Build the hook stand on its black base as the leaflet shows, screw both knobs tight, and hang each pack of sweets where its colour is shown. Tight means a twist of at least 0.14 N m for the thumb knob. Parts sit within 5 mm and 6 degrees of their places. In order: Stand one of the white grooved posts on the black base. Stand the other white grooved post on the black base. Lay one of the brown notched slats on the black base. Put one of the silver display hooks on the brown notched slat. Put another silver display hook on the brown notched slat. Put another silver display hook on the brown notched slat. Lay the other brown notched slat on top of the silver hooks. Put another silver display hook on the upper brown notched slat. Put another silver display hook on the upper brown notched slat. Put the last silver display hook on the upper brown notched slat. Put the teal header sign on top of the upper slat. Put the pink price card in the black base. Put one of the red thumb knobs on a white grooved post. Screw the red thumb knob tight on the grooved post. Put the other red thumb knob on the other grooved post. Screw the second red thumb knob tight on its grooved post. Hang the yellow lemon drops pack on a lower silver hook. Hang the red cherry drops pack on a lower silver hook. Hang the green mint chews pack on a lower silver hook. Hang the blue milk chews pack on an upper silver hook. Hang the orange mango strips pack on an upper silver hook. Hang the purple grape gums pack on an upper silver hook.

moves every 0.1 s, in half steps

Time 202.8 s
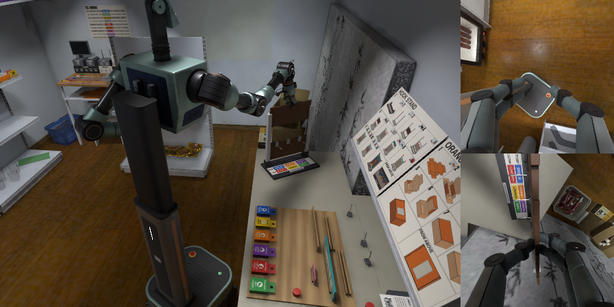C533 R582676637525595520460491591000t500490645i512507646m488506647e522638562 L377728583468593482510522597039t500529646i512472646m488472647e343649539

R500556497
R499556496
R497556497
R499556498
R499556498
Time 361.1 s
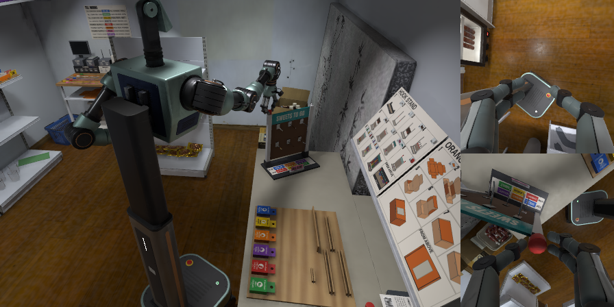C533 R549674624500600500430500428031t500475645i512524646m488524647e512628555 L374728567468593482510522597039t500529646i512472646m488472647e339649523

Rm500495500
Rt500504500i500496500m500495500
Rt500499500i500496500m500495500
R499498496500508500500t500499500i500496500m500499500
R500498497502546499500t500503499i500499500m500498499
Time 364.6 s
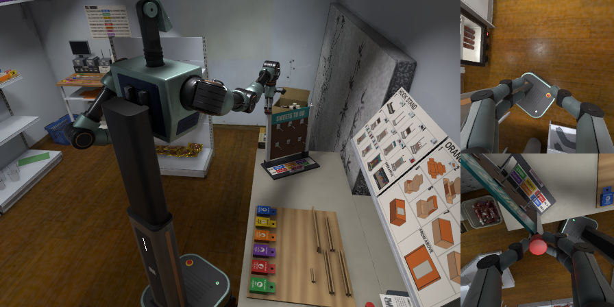C533 R549675624500600500470500404020t500480645i512516646m488519647e512629555 L374728567468593482510522597039t500529646i512472646m488472647e339649523

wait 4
R499496498
hold
hold
hold
Rt500506498i500497499m500494498
Rt500501500i500499500m500499500
Rt500498500i500502500m500502500
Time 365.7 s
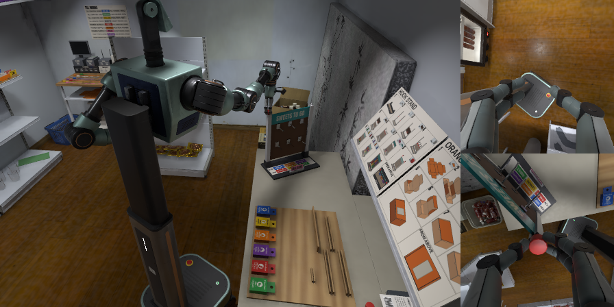C533 R549675624500600500471500404022t500479646i512517646m488520647e512629555 L374728567468593482510522597039t500529646i512472646m488472647e339649523

R497496497t500497500i500503500m500503500
Rt500497500i500504500m500504500
Rt500497500
hold
Ri500502500
Ri500503500
hold
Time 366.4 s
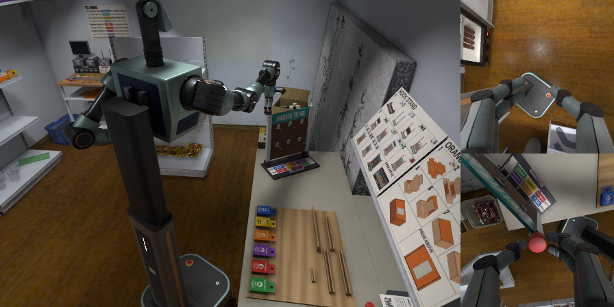C533 R549675624500600500471500404031t500475646i512522646m488524647e512629555 L374728567468593482510522597039t500529646i512472646m488472647e339649523

R499498496500476500500
R498496494500432500500
R498496494500398500500
R496496495500390500500
R496498495500388500500
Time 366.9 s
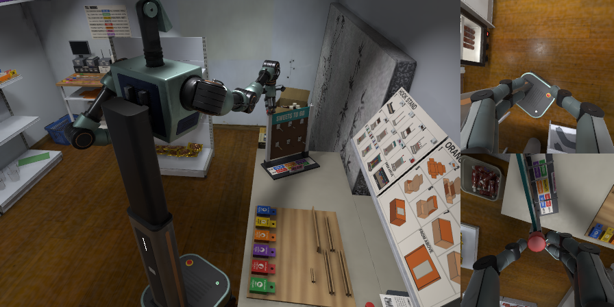C533 R549674624500600500532500405032t500475646i512523646m488524647e511629555 L374728567468593482510522597039t500529646i512472646m488472647e339649523

R497498497500384500500
R499498496500388500500
R499496496501386502500
R499498496501386502500
R500498494500386500500
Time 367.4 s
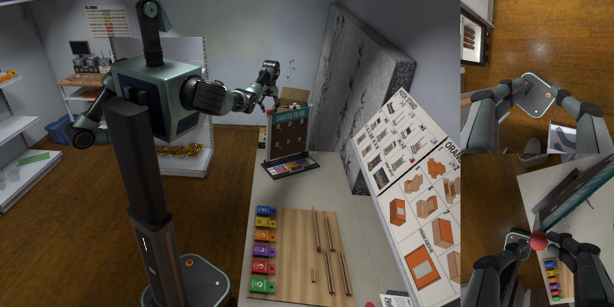C533 R548674624499600500598501480032t500475646i512524646m488524647e511630555 L374728567468593482510522597039t500529646i512472646m488472647e339649523

R500498494500386500500
R499498496500388500500
R500498497500388500500
R500498497500386500500
R500496497500386500500
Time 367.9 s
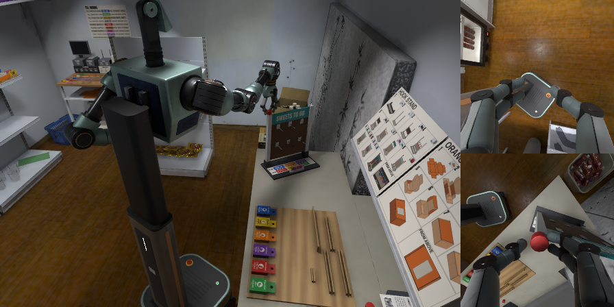C533 R549674623500600499567501575032t500475646i512524646m488524647e511630555 L374728567468593482510522597039t500529646i512472646m488472647e339649523

R499498496500388500500
R500498497501384502500
R500498497501386502500
R502498496500388500500
R500498497500388500500
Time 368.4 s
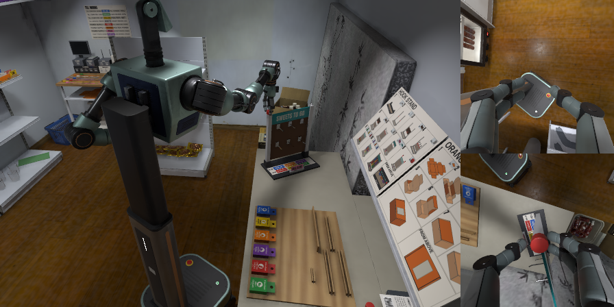C533 R549674623500600499470501595032t500475646i512524646m488524647e512630555 L374728567468593482510522597039t500529646i512472646m488472647e339649523

R500498497500388500500
R502498499502386499500
R500498497500384500500
R499498498500386500500
R499498498500388500500
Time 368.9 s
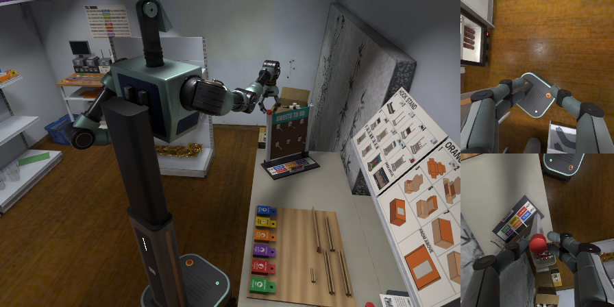C533 R549674623500600500403500523032t500475646i512524646m488524647e512630555 L374728567468593482510522597039t500529646i512472646m488472647e339649523

R499498498500386500500
R499496498500388500500
R499498498500386500500
R499498498500412500500
R500498497500456500500
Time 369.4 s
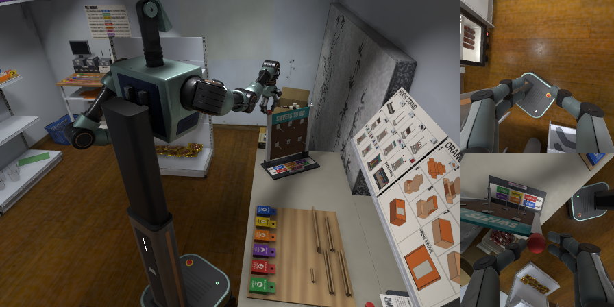C533 R549674624500600500427500432032t500475646i512524646m488524647e512629555 L374728567468593482510522597039t500529646i512472646m488472647e339649523

hold
R499498496
hold
hold
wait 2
R500500497
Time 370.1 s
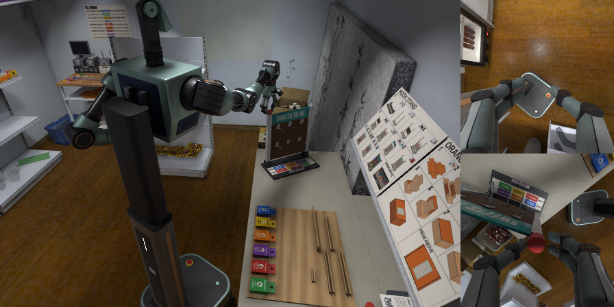C533 R549674624500600500430500429032t500475646i512524646m488524647e512629555 L374728567468593482510522597039t500529646i512472646m488472647e339649523

hold
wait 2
Rt500505500i500496501m500494500
hold
Rt500505500i500495500m500494500
Ri500494500m500495500
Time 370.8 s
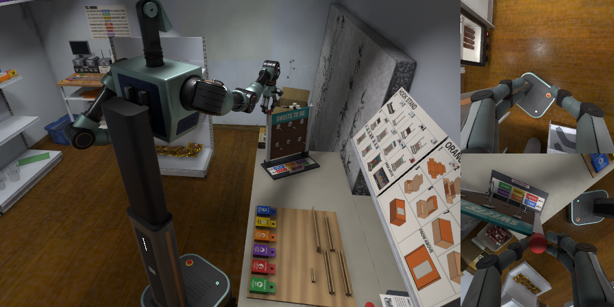C533 R549674624500600500430500429025t500479646i512520647m488520647e512629555 L374728567468593482510522597039t500529646i512472646m488472647e339649523

R497498497t500504498i500497498m500496498
Rt500508497i500495498m500494497
Rt500511496i500494498m500493497
Ri500494498
R500496497501524502500m500492498
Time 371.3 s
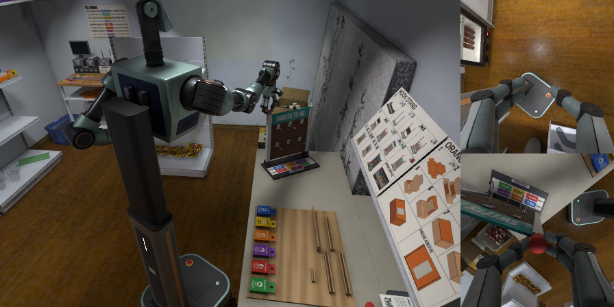C533 R549675624500600500429500430022t500480645i512518646m488519646e511629555 L374728567468593482510522597039t500529646i512472646m488472647e339649523

R502496499503568500500
R502496499502602499500
R500496497500610500500
R499496496500612500500
R499496496500616500500t500511496i500493498m500492497
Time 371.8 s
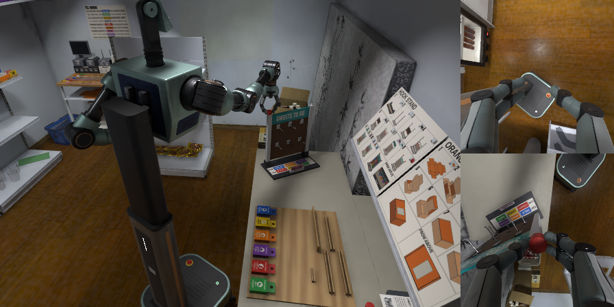C533 R549675624501600500401501513021t500480645i512518646m488519647e512629555 L374728567468593482510522597039t500529646i512472646m488472647e339649523

R499496496500616500500t500512496i500492498m500491497
R499496496500616500500t500510496i500493498m500492497
R499496496500612500500t500512496i500492498m500491497
R499496496500614500500t500510497i500494498m500492498
R499498496502614499500t500511496i500493498m500491497
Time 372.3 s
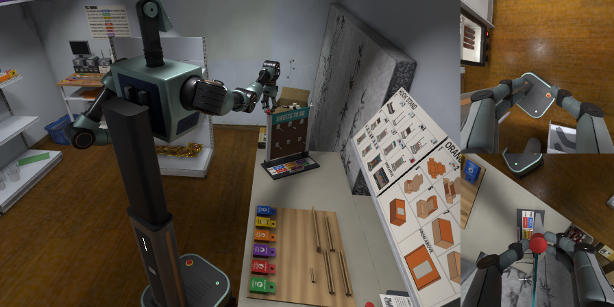C533 R549675624500600499462501593021t500480645i512518646m488519647e512629555 L374728567468593482510522597039t500529646i512472646m488472647e339649523

R497498497502612499500t500512495i500491497m500490496
R496498495500612500500t500514495i500490497m500489496
R497496497500612500500
R497496497500614500500t500509497i500494498m500492498
R499496498500614500500t500510496i500493497m500491497
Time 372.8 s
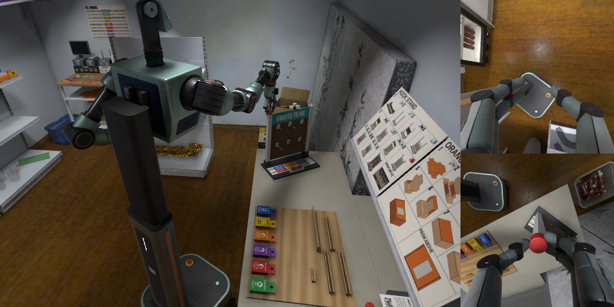C533 R549675624500600499560501580021t500480645i512518646m488519647e511629555 L374728567468593482510522597039t500529646i512472646m488472647e339649523

R497496497500616500500t500509497i500494498m500492498
R499498496500612500500t500511496i500492498m500491497
R499498498500614500500t500512495i500491497m500490496
R499496498500614500500t500511496i500492498m500491497
R500498497502612499500t500512495i500491497m500490496
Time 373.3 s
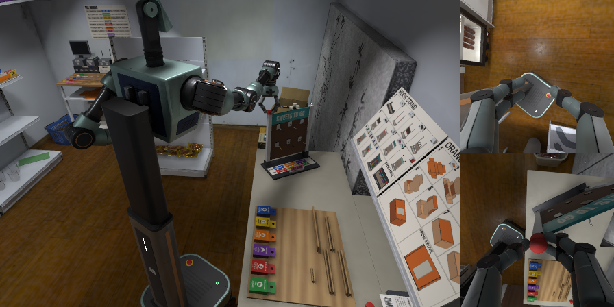C533 R549675624499600499599501489021t500480645i512519646m488519647e512628555 L374728567468593482510522597039t500529646i512472646m488472647e339649523

R500498497502614499500t500513495i500490497m500489496
R500496497500612500500t500511496i500492498m500490497
R499496498500612500500t500513495i500491497
R500496497500614500500t500509497i500494498m500492498
R500498497500612500500t500510497i500492498m500491497
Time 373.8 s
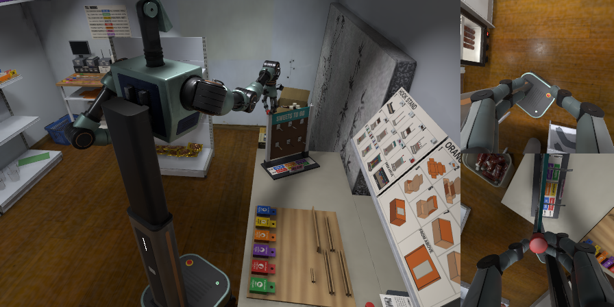C533 R549675624500600500540500409021t500480645i512519646m488519647e512629555 L374728567468593482510522597039t500529646i512472646m488472647e339649523

R500498497500612500500t500512495i500491497m500489496
R499498496500612500500t500513495i500490497
R499498496500588500500m500489496
R499496496500546500500t500509497i500494498m500492497
hold
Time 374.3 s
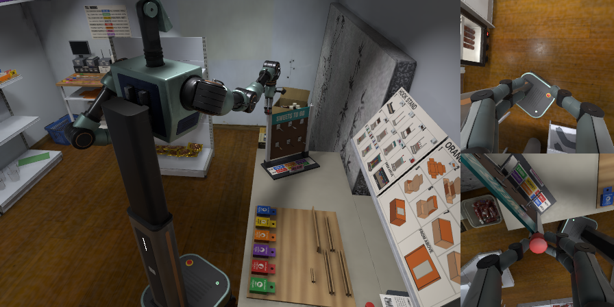C533 R549675624500600500471500404021t500480645i512518646m488518647e512629555 L374728567468593482510522597039t500529646i512472646m488472647e339649523

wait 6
Rt500505499i500497499m500496499
Rt500499500i500499500m500499500
Rt500499500i500501500m500502500
Rt500498500i500503500m500503500
Rt500497500i500504500m500504500
Ri500504500
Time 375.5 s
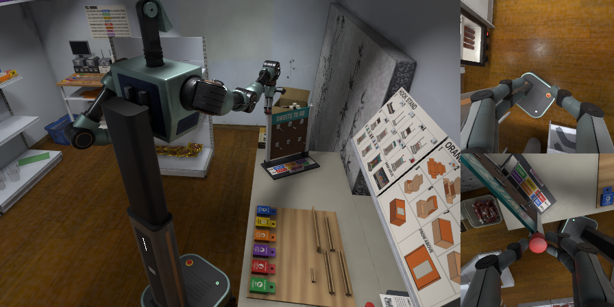C533 R549675624500600500471500404027t500477646i512521647m488522647e512629555 L374728567468593482510522597039t500529646i512472646m488472647e339649523

Rm500503500
hold
hold
Rt500499500
R499496496500476500500
R497496497500432500500
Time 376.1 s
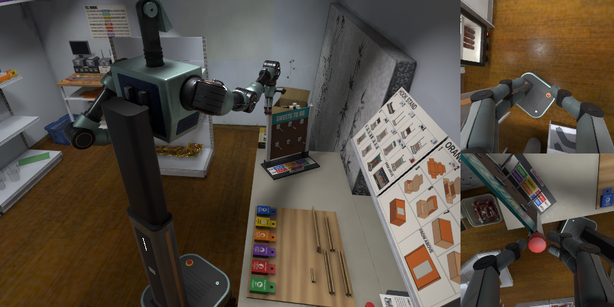C533 R549675624500600500477500403032t500475646i512524647m488524647e512629555 L374728567468593482510522597039t500529646i512472646m488472647e339649523

R496498495500400500500
R496498495500388500500
R499498496500388500500
R499498496500386500500
R499498496500384500500
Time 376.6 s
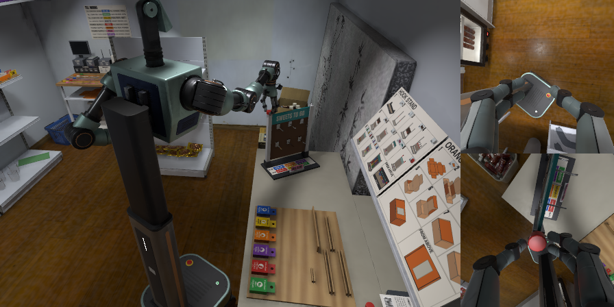C533 R549674624500600500568500427033t500475646i512524647m488524647e512629555 L374728567468593482510522597039t500529646i512472646m488472647e339649523

R499498496501386502500
R499498496501386502500
R499498496500388500500
R499498496500386500500
R499498496500388500500
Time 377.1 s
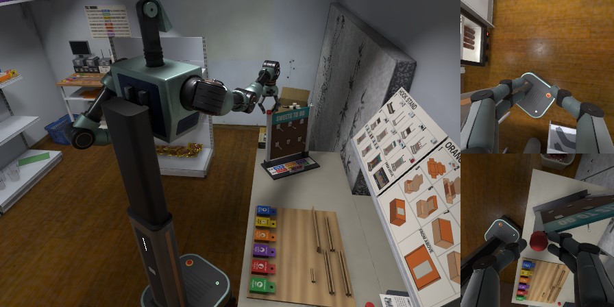C533 R549675624500600499598501522033t500475646i512524647m488524647e511629555 L374728567468593482510522597039t500529646i512472646m488472647e339649523

R499498496500388500500
R499498496500388500500
R502496496501386502500
R502498496501388502500
R502498496500386500500
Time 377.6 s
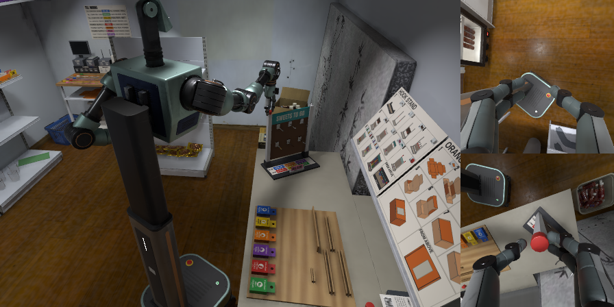C533 R549674623500600500530501595033t500475646i512524647m488524647e512630554 L374728567468593482510522597039t500529646i512472646m488472647e339649523

R500498497502388499500
R499498498502386499500
R500498497500388500500
R500498497500386500500
R502498499500386500500
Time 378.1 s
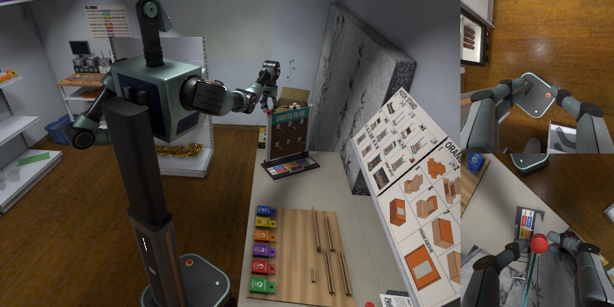C533 R549674623500600500434500575033t500475646i512524647m488524647e511630554 L374728567468593482510522597039t500529646i512472646m488472647e339649523

R500498497500386500500
R500496497500386500500
R499498498500386500500
R499498498500388500500
R499498498500386500500
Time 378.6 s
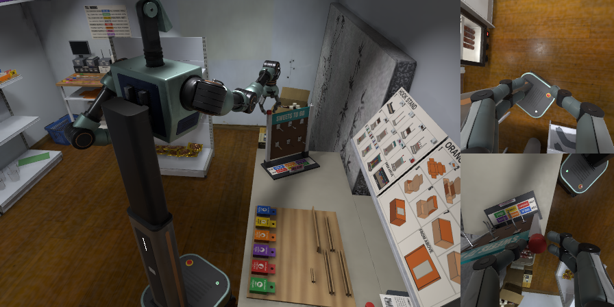C533 R549675624500600500402500481033t500475646i512524647m488524647e512629555 L374728567468593482510522597039t500529646i512472646m488472647e339649523

R499498498500388500500
R499498498502410499500
R499498498502456499500
hold
hold
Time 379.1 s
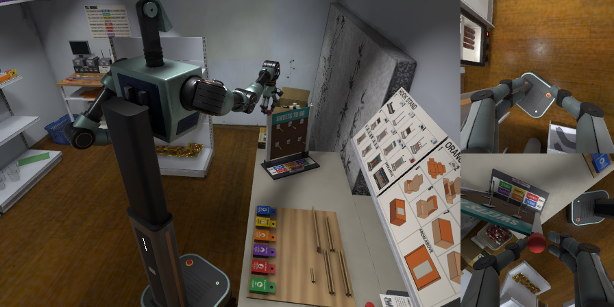C533 R549675624500600500431500428033t500475646i512524647m488524647e512630555 L374728567468593482510522597039t500529646i512472646m488472647e339649523

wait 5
Rt500506500i500495500m500494500
hold
Rt500506500i500495500m500494500
Rt500501500i500495500m500495500
Rt500505498i500498499m500496498
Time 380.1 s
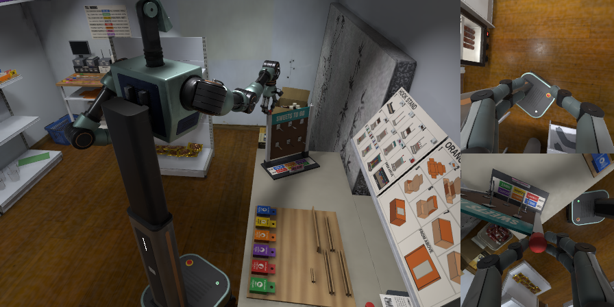C533 R549675624500600500430501428024t500478646i512519647m488519647e512630555 L374728567468593482510522597039t500529646i512472646m488472647e339649523

Rt500510496i500494498m500493497
R500500497t500516494i500492497m500490496
Ri500491496m500489496
R500496497500524500500i500490497
R502496496500568500500
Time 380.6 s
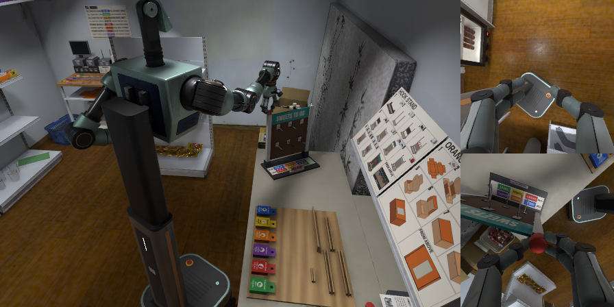C533 R549675624500600500422500437021t500481645i512518646m488519646e512629555 L374728567468593482510522597039t500529646i512472646m488472647e339649523

R502496496500602500500i500491497
R502496496501614502500
R500496497501616502500
R499496496500614500500
R499496496500612500500
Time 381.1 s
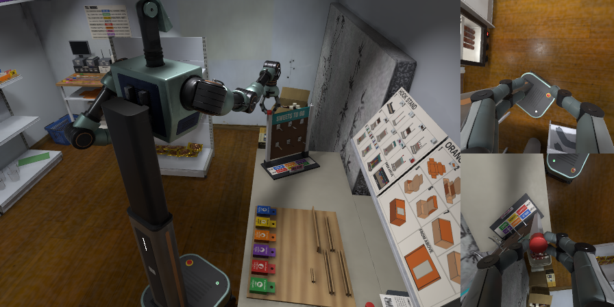C533 R550675624500600500406500535021t500481645i512518646m488519646e512629555 L374728567468593482510522597039t500529646i512472646m488472647e339649523

R499498496500612500500
R499498496500612500500
R498496494500612500500
R496496495500614500500
R497498497500614500500
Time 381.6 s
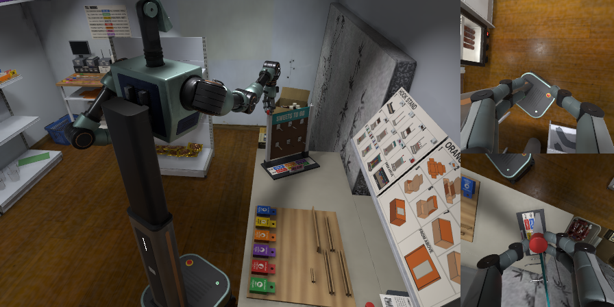C533 R549675624500600500481500598021t500481645i512518646m488519646e512630554 L374728567468593482510522597039t500529646i512472646m488472647e339649523

R497496497500614500500
R497496497500616500500
R497496497500614500500
R499496498500614500500
R499498498500612500500
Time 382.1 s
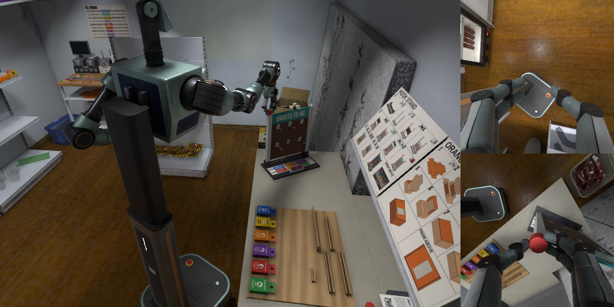C533 R549675624500600499575500566021t500481645i512518646m488519646e512629555 L374728567468593482510522597039t500529646i512472646m488472647e339649523

R499498498502616499500
R499496496502616499500
R497496497500614500500
R499498498500614500500
R502496499500614500500
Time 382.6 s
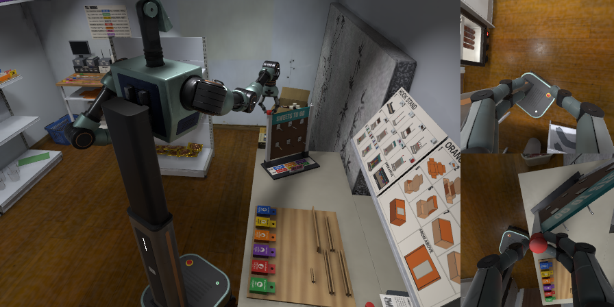C533 R549675624500600499595500467020t500481645i512518646m488519646e512629555 L374728567468593482510522597039t500529646i512472646m488472647e339649523

R500496497500612500500
R500498497500612500500
R500498497502612499500
R500496497502614499500
R500496497500614500500
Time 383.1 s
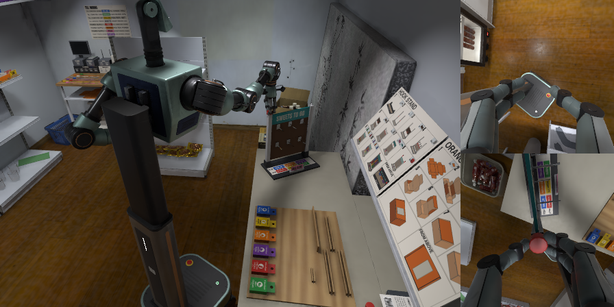C533 R549675624500600500521500402020t500481645i512518646m488519646e512629555 L374728567468593482510522597039t500529646i512472646m488472647e339649523

R500496497500612500500
R500498497500588500500
R499498496500544500500
R499496496500512500500
hold
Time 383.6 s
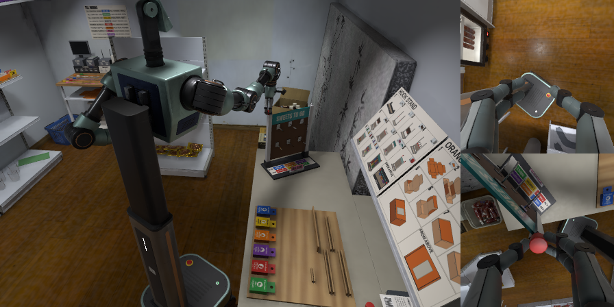C533 R549675624500600500471500404020t500481645i512518646m488519646e512629555 L374728567468593482510522597039t500529646i512472646m488472647e339649523

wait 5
Rt500507498i500495499m500494499
Rt500501500i500499500m500499500
Rt500498500i500501500m500501500
R499496496t500497500i500503500m500503500
Rt500497499i500504499m500504499
hold
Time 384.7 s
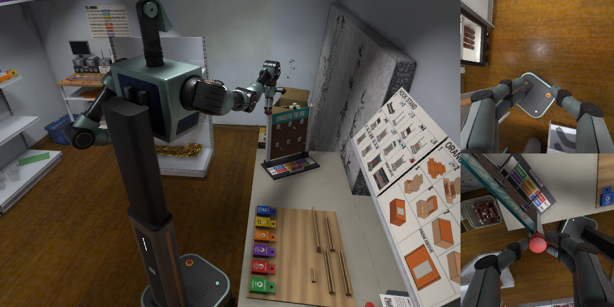C533 R549675624500600500471500404028t500477645i512521646m488522646e512629555 L374728567468593482510522597039t500529646i512472646m488472647e339649523

Ri500502500m500502500
Rt500499500i500502500
R497498497500476500500i500501501
R496498495500432500500
R495498494500398500500t500499500i500501500
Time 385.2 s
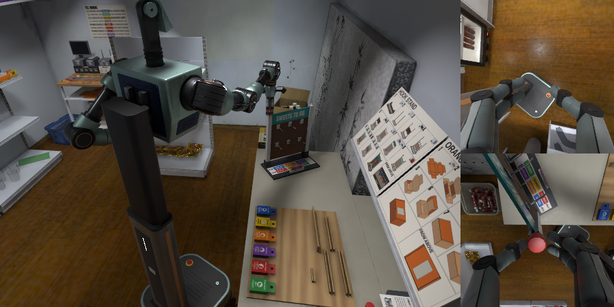C533 R549675624500600500502500400031t500476645i512524647m488524647e512629555 L374728567468593482510522597039t500529646i512472646m488472647e339649523

R496498495500388500500
R497496497500386500500
R497496497500386500500m500501500
R499498496501388502500
R499498496501388502500
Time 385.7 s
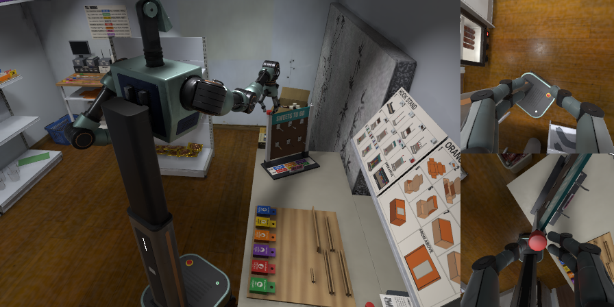C533 R549675624500600500587500450032t500475645i512524646m488524647e511630555 L374728567468593482510522597039t500529646i512472646m488472647e339649523

R500498494500386500500
R499498496502386499500
R499498496500388500500
R499498496500386500500
R499498496500386500500
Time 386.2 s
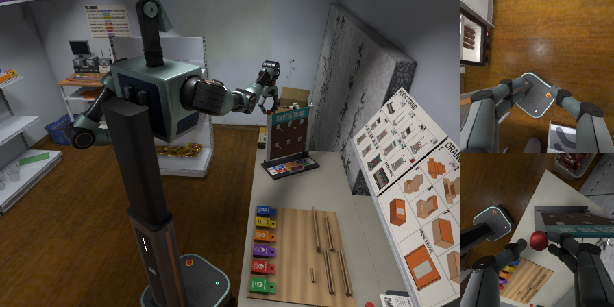C533 R549675623500600500587500550032t500475645i512524646m488525647e511630554 L374728567468593482510522597039t500529646i512472646m488472647e339649523

R499498496500388500500
R502498496500388500500
R502498496500388500500
R502498496500386500500
R500498497500388500500
